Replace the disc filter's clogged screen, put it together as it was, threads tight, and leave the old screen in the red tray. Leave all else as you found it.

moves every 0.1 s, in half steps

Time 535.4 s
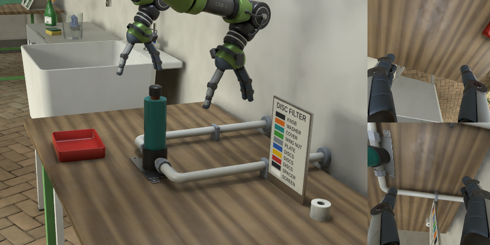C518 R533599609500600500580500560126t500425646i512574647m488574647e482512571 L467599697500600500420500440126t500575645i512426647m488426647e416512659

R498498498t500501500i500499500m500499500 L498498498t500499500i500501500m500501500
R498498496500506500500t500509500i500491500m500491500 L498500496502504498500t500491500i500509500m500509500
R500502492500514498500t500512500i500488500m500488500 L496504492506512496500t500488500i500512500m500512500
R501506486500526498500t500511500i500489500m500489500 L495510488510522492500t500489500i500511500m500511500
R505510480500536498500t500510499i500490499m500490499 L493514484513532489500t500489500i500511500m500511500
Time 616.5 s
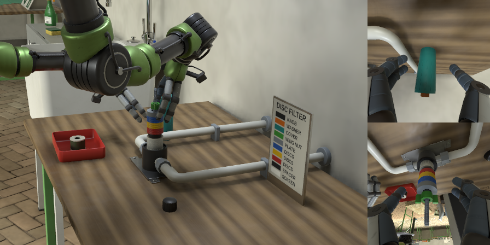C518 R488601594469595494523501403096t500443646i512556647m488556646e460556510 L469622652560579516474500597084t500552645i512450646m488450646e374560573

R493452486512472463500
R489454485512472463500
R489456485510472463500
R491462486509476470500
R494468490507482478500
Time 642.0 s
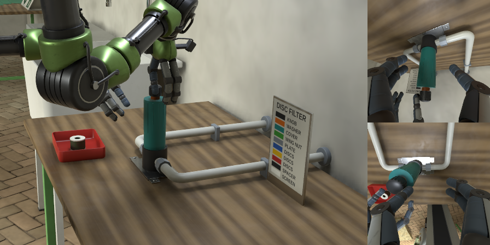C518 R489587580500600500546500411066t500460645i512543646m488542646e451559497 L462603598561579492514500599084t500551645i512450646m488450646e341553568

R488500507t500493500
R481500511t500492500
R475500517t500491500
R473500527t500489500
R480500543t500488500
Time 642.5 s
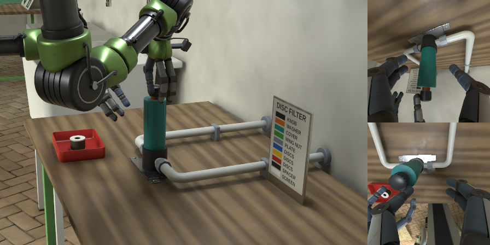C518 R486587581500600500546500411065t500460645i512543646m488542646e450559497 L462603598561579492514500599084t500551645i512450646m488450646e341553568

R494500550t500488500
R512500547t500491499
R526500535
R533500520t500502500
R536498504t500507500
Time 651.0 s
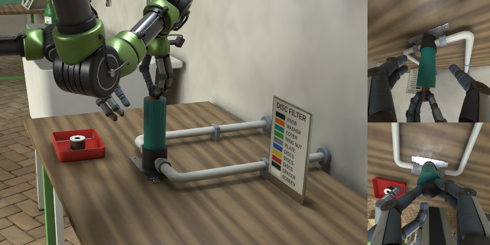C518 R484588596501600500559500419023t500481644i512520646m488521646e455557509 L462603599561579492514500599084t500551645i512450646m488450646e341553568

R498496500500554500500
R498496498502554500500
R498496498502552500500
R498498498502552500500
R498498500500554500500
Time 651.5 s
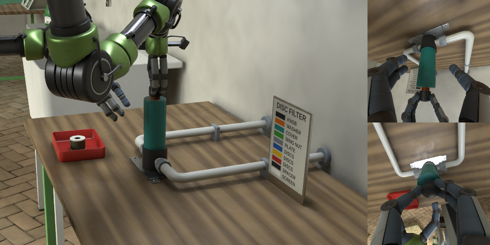C518 R485588596500600500523500403023t500481644i512520646m488521646e452558505 L462603599561579492514500599084t500551645i512450646m488450646e341553568

R498498500500554500500
R498496500500554500500
R498496498502550500500
R498496500502536500500
hold
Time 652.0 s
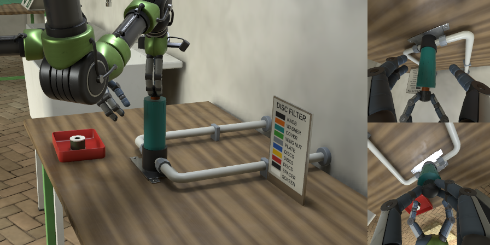C518 R485588596500600500490500401023t500481644i512520646m488521646e450559503 L462603598561579492514500599084t500551645i512450646m488450646e341553568

R498498498500500500500
hold
hold
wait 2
R498498498500502500500
R498498498500508500500
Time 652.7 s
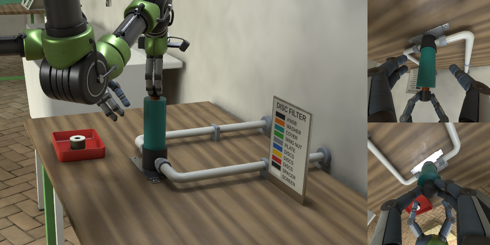C518 R485588596500600500491500400023t500481644i512520646m488521646e450558503 L462603599561579492514500599084t500551645i512450646m488450646e341553568

R498498498500516500500
R498498498502520500500
R498498498502518500500
R498498498500512500500
hold
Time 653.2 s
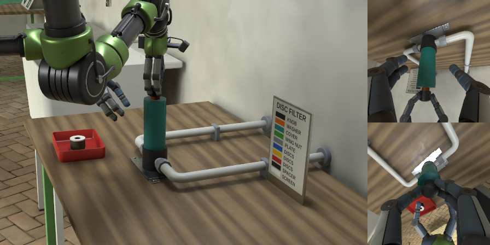C518 R485588596500600500481500402023t500481644i512519646m488521646e450559502 L462603599561579492514500599084t500551645i512450646m488450646e341553568

hold
hold
Rt500513496i500488497m500487496 L490482498
R498494498t500505499i500496499m500495499 L480466501
R498474498t500499500i500501500m500501500 L470452501
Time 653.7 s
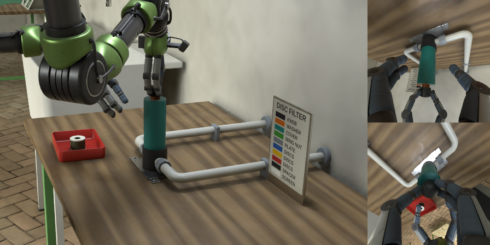C518 R485588596500600499480499402024t500479645i512520646m488521646e450559503 L460600599561579492514500599084t500551645i512450646m488450646e340552567

R500452492500500500500t500498500i500502500m500502500 L468448504
R507438474502488498500t500498500i500503500m500504500 L468450504
R516442449500476500500t500496500i500505500m500505500 L472454501
R523454429500464500500t500486501i500514500m500513500 L482470499
R528462417500458500500t500480501i500520500m500518500 L492484498
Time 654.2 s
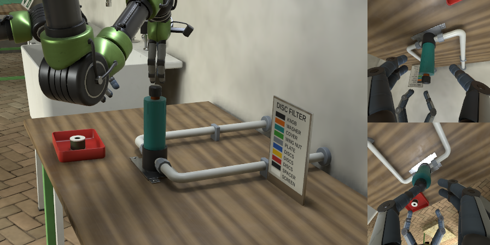C518 R487578589500600500491500400036t500474645i512526647m488527647e451559502 L454591600561579492514500599084t500551645i512450646m488450646e335549564

R530468412500454500500t500483501
R530472410500454500500t500489500
R530472412500454500500
R528472415500456500500m500502500
R524476427498462500500
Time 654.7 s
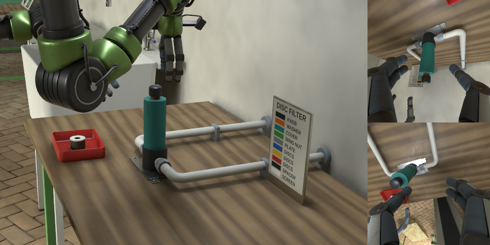C518 R494571569500600501528501404069t500456645i512542646m488542647e451559496 L454590600561579492514500599084t500551645i512450646m488450646e335549564

R517482443498472500500
R510490467498484500500
R503494484
hold
hold
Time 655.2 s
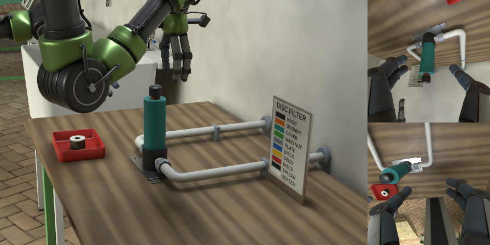C518 R496569563500600500537500407069t500456645i512543646m488543647e451559495 L454590599561579492514500599084t500551645i512450646m488450646e335549564

R498500500500500500500
hold
hold
R500498498
hold
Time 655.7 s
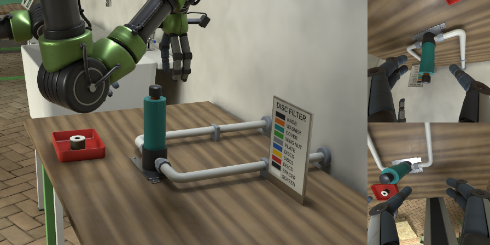C518 R496569563500600500537500407069t500456645i512543646m488543647e451559495 L454590599561579492514500599084t500551645i512450646m488450646e335549564

hold
hold
hold
hold
hold
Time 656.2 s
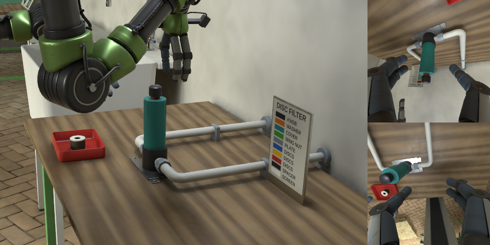C518 R496569563500600500537500407069t500456645i512543646m488543647e451559495 L454590599561579492514500599084t500551645i512450646m488450646e335549564

done
